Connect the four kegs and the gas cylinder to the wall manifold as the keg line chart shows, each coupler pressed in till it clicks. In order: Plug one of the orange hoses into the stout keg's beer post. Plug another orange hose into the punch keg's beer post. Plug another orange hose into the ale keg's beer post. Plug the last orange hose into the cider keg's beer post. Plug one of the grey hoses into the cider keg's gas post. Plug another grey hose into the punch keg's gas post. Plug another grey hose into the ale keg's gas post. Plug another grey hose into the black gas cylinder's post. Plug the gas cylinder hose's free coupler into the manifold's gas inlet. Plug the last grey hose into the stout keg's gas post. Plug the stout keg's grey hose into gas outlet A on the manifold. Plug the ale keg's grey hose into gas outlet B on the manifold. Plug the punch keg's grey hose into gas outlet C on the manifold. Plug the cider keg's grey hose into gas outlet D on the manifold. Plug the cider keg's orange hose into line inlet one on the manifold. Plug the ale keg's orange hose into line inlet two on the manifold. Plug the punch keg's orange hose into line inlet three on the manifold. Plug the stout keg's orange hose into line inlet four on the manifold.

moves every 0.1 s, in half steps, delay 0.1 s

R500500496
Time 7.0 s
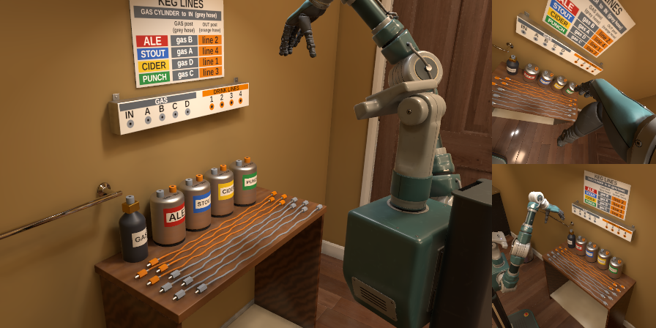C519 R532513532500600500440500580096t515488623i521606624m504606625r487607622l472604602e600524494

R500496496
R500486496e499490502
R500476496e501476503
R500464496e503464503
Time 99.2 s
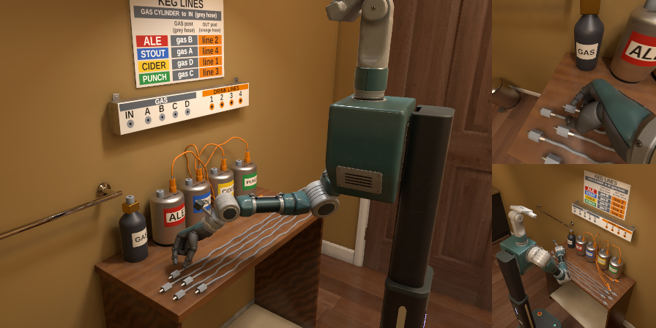C519 R447667511473579445421515559012t515528624i515567625m507544574r490541566l478539560e560630547

hold
R494506500
R489516500
R485526500
R485534500
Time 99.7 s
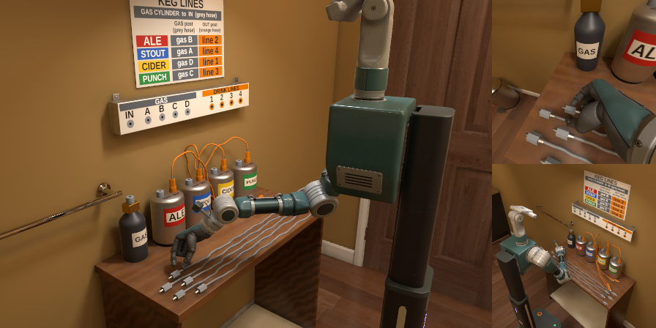C519 R445669511473579445421515559012t515528624i515567625m507544574r490541566l478539560e559630547

R488536502
R495532502500502500500
R497522501
R500514500
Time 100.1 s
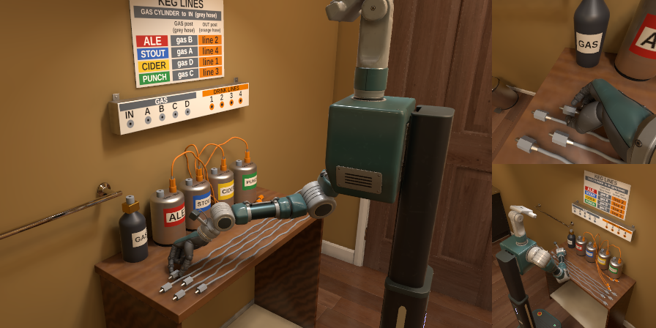C519 R443676512473579445421515560012t515528624i515566625m507544574r490541566l478539560e557630545

R501510498
hold
Ri499502501
Ri499503501
Ri498504501
Rt500502500i499502501
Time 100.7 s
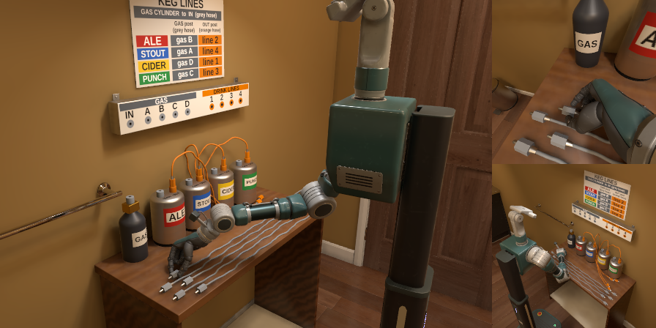C519 R442676512472579445421514560011t515527624i516564625m507544574r490541566l478539560e556630544

Rt501504500i500498501
Rt500504500
Rt500504500i500497500
Rt501507498i501494498
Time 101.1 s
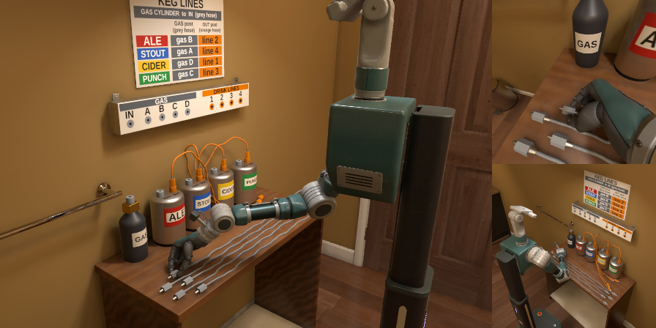C519 R442676512472579445421514560008t515530624i516562625m507544574r490541566l478539560e556630544

Rt502523492i503479492m500500497r500500498l501500498
Rt504536483i506466482r500500497
Rt505539480i507463479m500500497l501500497
Rt505539480m500500497r500500497
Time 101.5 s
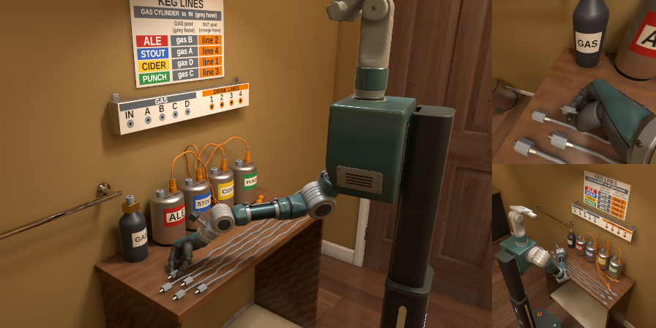C519 R442677512472579445421514560005t515532624i516560624m507544572r490541564l479539558e556630544

Ri507464479m500500497r500500497l501500497
Rm500500497
R503502497m500500497r500500497l500500498
R503498497m500500497l500500498
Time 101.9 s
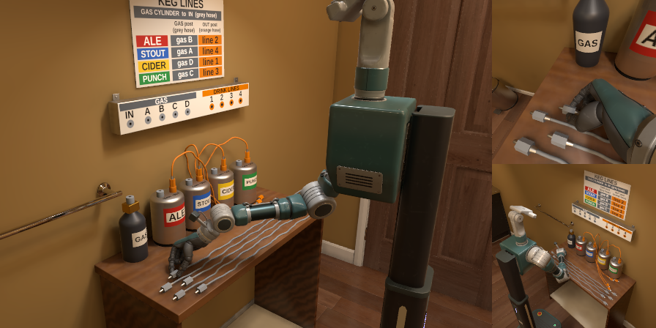C519 R443677512473579445421514560004t515533624i516560624m507544568r490540561l479539555e556630544

R504486495
R506472496503498499500t506536482i507466482m500500497r500501497l500501498
R505450498504496500500t506529487i505473487m500500497l500501498e496492520
R502434501508496501500t506522492i503481492r500501497l500501498e492488525
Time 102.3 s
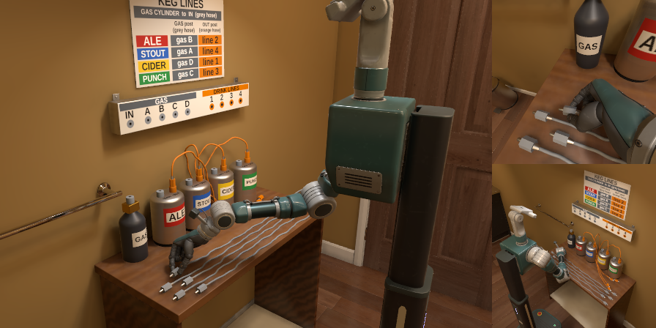C519 R443673512474580445421514559004t512533624i516559624m507544565r490541558l479540552e557630545

R500418504513492501500t506518494i503484494m500501498r500501498
R499410508520488499500t506523492i504480492l500501499
R497404512524484499500t506528489i504476490r499502500
R497398514526484500500t506532486i504473487l500501500
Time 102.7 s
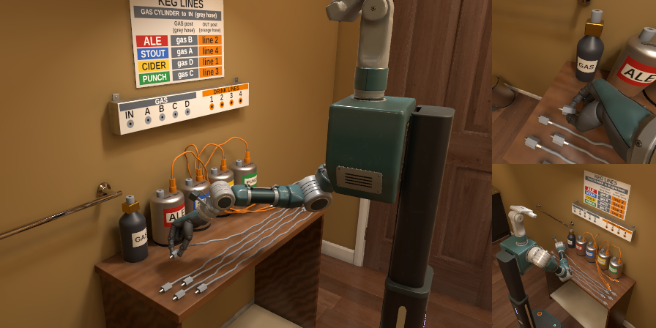C519 R444656514476585453417508556005t514532624i518559625m507545562r490542555l478541551e555627550

R499396519529482498500t507535483i503469483e460456542
R501398524529482498500t508538480i504466480e459450544
R502400529529482498500t509539479i507465479e462448543
R505402530529482498500m500500501e465446540
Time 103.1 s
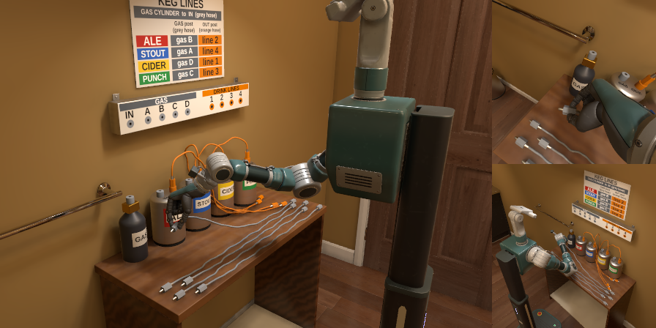C519 R444636519482593468411498546004t513533624i516559625m507545562r490543556l478542551e547618558

R506402533530482499500t509536482i506468482e467444541
R508404535530482499500t509532485i506471486e470442542
R511406539529482498500t508531486i505472487
R512408541529482498500t506525490i504479491m500500499r500500499
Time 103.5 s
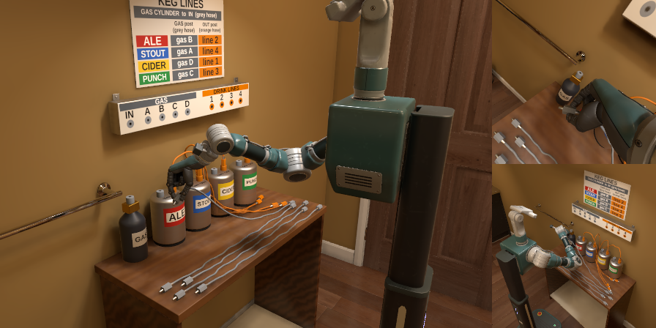C519 R445616527485598486406490533005t515532624i516559625m507545563r490543556l478542551e540607567

R516418547530482499500t503519493i502485494
R522430554530482499500i501484494
R531448562530482499500i500483493
R539464569530480499500t502518494m500500501
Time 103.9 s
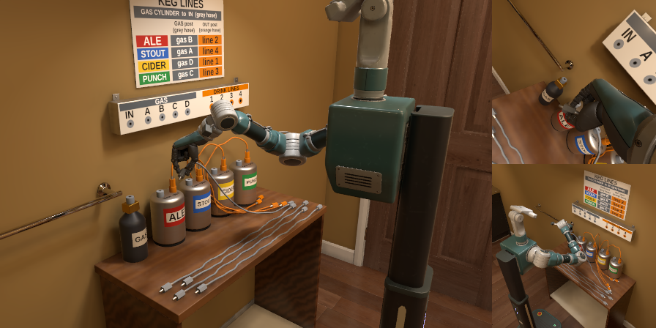C519 R449600539486599505403485518005t517533624i516561625m507545562r490543555l478542551e538596575

R547482577530482499500
R549492582529482498500
R551500583529482498500e579478557
R553502583529482498500
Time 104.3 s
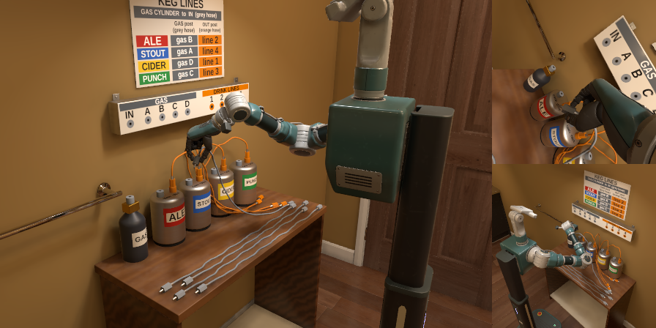C519 R458597556484596524401484502006t517532624i516560625m507545563r490543555l478542551e549591586

R553502583528482500500
R553502583528482500500
R549504584529484498500t501519493i503484494
R544508584529484498500
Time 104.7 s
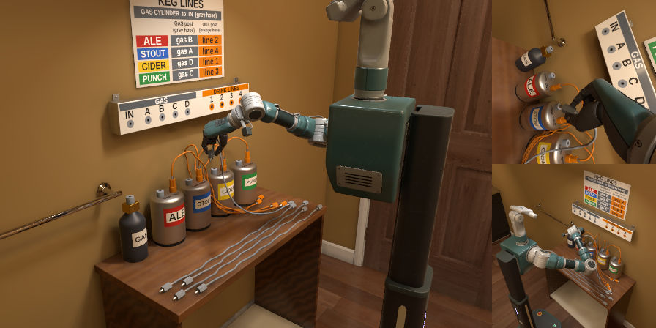C519 R469597575480589541402485486006t517532624i516560625m507545563r490543555l478542551e567586596

R533514584530482499500
R526522586530482499500
R513532587529482498500
R505540586528482500500
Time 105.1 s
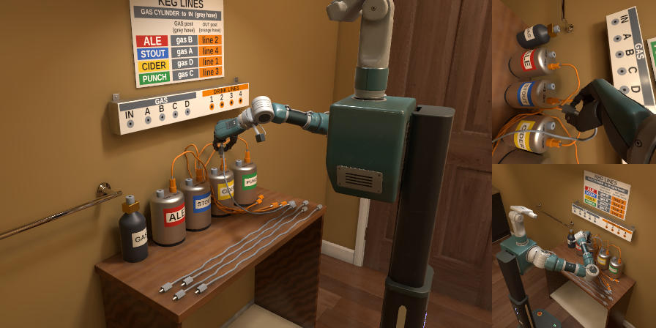C519 R475601594475579556405490471005t517532624i516560625m507545563r490543555l478542551e584582600

R495544582528484500500t501523491i504479491
R489546577526486500500t501527489i504475489
R480544567522488500500t502525490i502476489
R476542555517490500500t504517494i497483493m500500499
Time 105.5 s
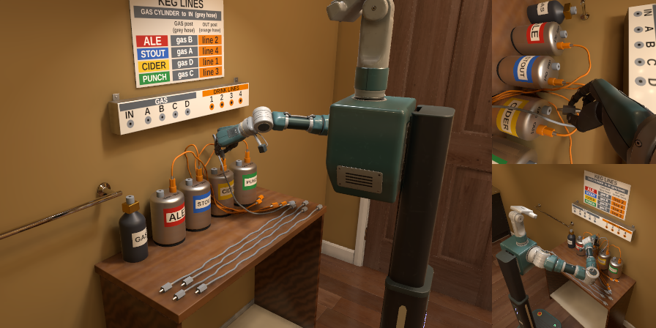C519 R473610612468568566409497459004t512533623i520560625m507545563r490543555l478542551e591581601

R476534540510494502500t508522492i501480492
R477526525506496500500t508522492i503481493
R483516515t506519493i503484494
R489508506
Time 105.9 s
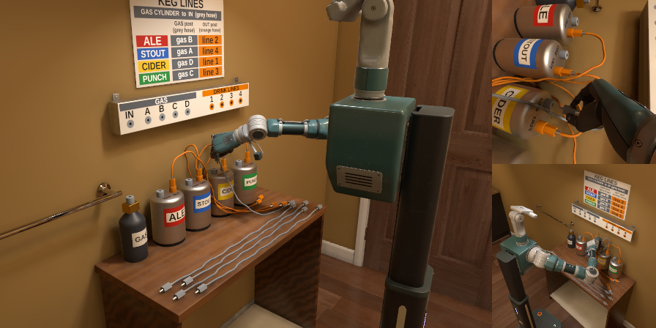C519 R468616620465563569411500455005t515532624i516560625m507545562r490543555l478542551e588584600

Rm500500501
R501500498
hold
hold
hold
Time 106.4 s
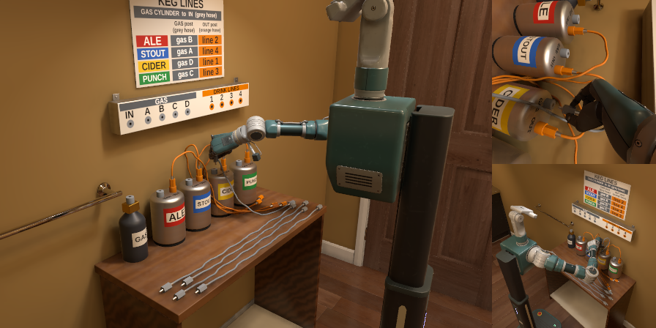C519 R467617621465563570411500455005t516532624i516560625m507545563r490543555l478542551e586584600

hold
R499502497499500502500
R496506499501500503500
R494510498503500503500
R494512500503500503500
R494510500503500503500
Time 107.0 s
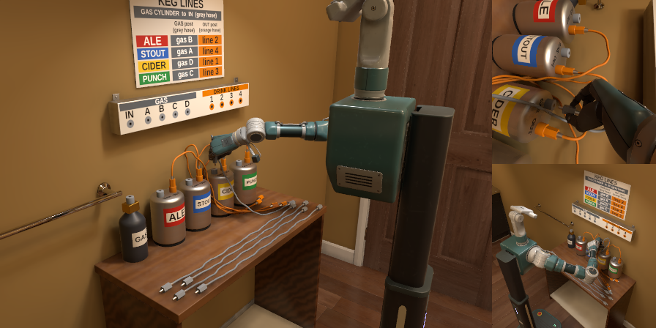C519 R466619621464562570411499455005t516532624i516560625m507545563r490543555l478542551e586585599

R496508499503500503500
hold
hold
hold
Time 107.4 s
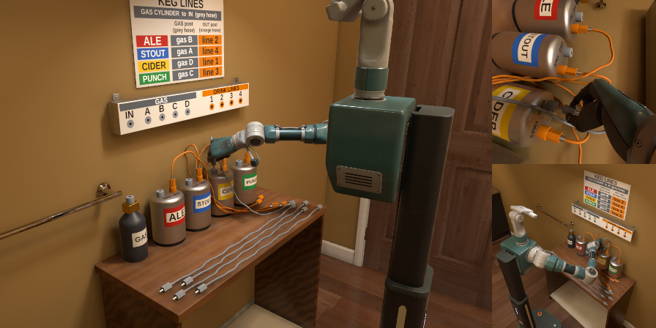C519 R465621621463560571411498455005t516532624i516560625m507545563r490543555l478542551e586587599

R501498498
hold
hold
hold
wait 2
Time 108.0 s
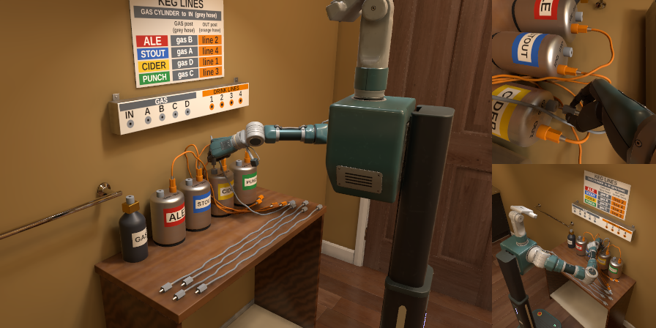C519 R465620621463560571411498455005t516532624i516560625m507545563r490543555l478542551e586587599

R503502497
R505506498
R503508497
R501508496
R501510496
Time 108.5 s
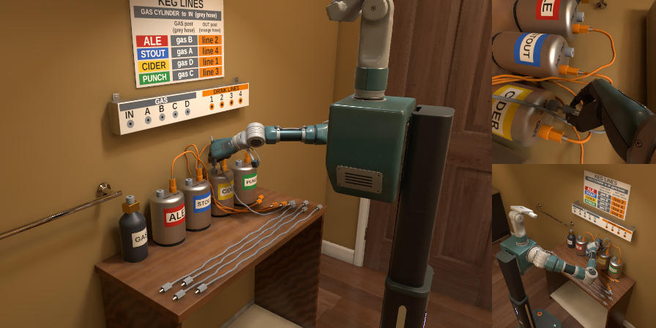C519 R465622622463560571411498455005t516532624i516560625m507545563r490543555l478542551e586587599

R503510499
R503512499t503520493i503481493
R503512499498500499500t504524491i504477490
Rt505528488i505473487
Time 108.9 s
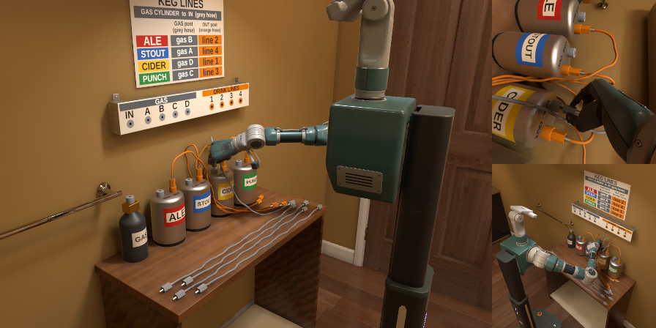C519 R465623621463560571411497455005t515533624i517560625m507545563r490543555l478542551e586588598

Rt506532486i506470485
Rt507535483i507467482
Rt506539479i508462478
R503506499
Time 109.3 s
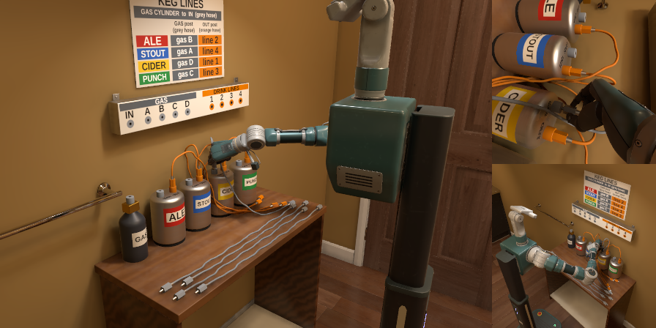C519 R465624621463560570411497455004t514533624i516560625m507545563r490543555l478542551e586588598

R504510500
R506514500
R508518501
R507522503
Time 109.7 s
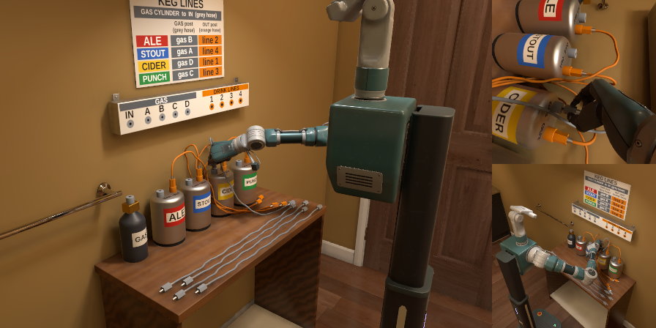C519 R465624621462560570411497455003t513535623i516561625m507545563r490543555l478542551e586589598

R509526506
R509528506t509536481
R509528506
hold
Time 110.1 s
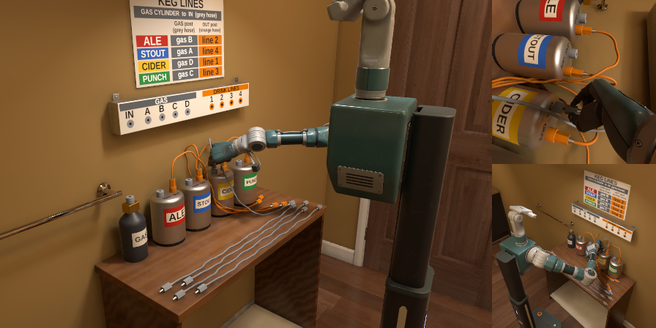C519 R466625621461559570411496455002t511536622i515562625m507545563r490543555l478542551e587589598

hold
hold
R509526504500486494500
R510526506500470494500e511446522
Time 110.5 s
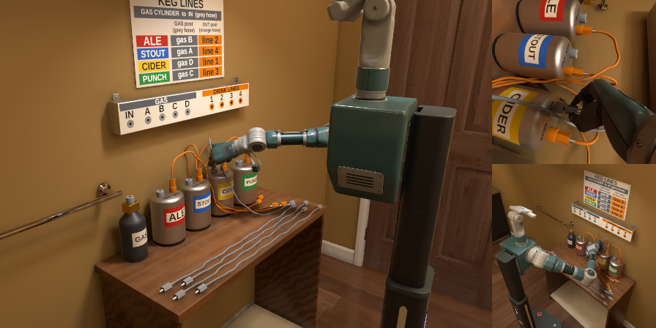C519 R466625621460559570411496454002t510536622i515562625m507545563r490543555l478542551e587589598

R510526506500466496500e507428526
R510524506498472495500
R509524506498494495500
R506524502500516494500
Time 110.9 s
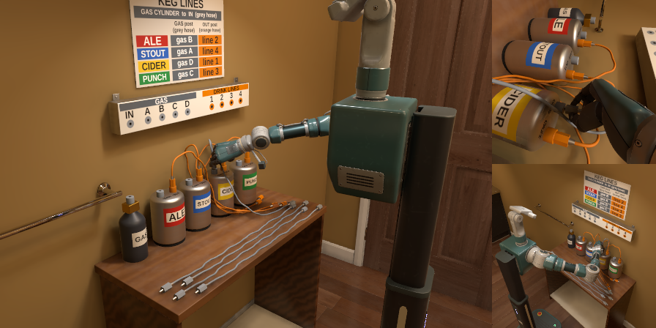C519 R466625621447559560423496436002t510537622i515563625m507545563r490543555l478542551e588577602

R503526499500530494500
R502524501500536496500
R502524501500540496500
R501522503500542496500
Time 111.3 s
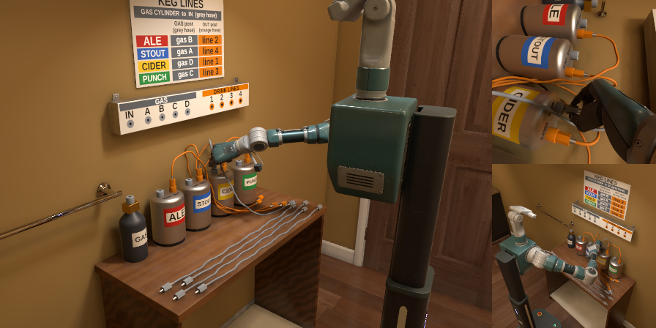C519 R466625621459559569412495452002t510537622i515562625m507545563r490543555l478542551e588585600

R501522503500540496500
R503522503500532496500
hold
R507518503500496496500
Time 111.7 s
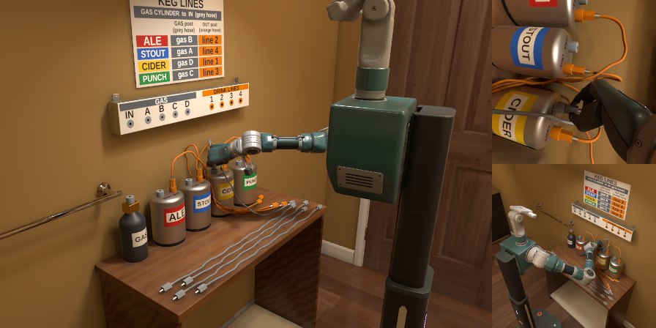C519 R466626621476560577404495474002t510536622i515562625m507545563r490543555l478542551e583594595

R511516504500478496500
R511516504500468496500
R511516504500472496500t509535481
R509516504500484496500
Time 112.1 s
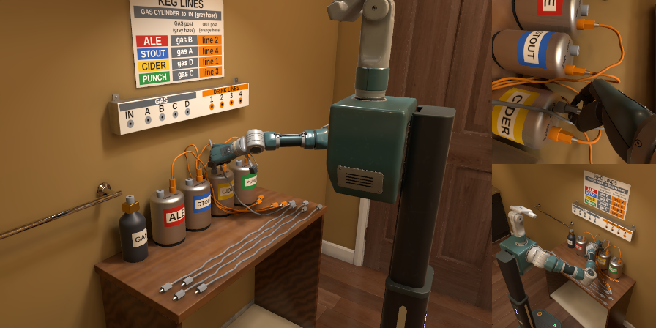C519 R466626621465560572409496459002t512536622i515563625m507545563r490543555l478542551e586591597

hold
R506516502
hold
Rt504522491i505473489
R504514501t501504499i501495499
R504510501t500499500i500501500
